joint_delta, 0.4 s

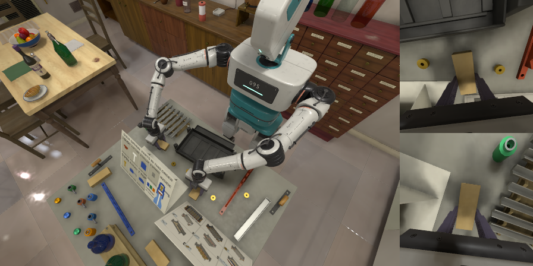R joints 85 44 -116 72 96 -61 -75, 527 -344 14, 0 -1 -100, -98 -21 0, 49. L joints 86 -2 -124 52 -83 55 -114, 592 27 18, 20 3 -98, -15 99 0, 49. Torso joints 401. Base. Camera 697 203 986, -35 -37 -86, -66 75 -5

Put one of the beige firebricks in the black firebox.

R500501501500502499498490 L522509506525503511508490
